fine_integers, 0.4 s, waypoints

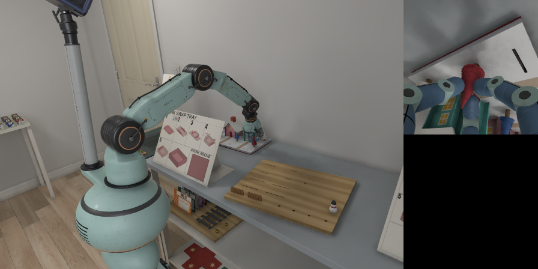R 717 25 63, 34 21 -91, -50 86 1, 12, tips 0 -17 146, 11 6 146, -11 6 146. Base. Camera -400 -899 701, 59 72 -38, 74 -66 -10
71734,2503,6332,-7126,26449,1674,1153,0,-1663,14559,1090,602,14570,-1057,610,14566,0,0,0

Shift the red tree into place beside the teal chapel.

71699,2822,6221,-7282,26387,922,0,0,-1208,14385,704,305,14270,-607,205,14262,-3,12,0
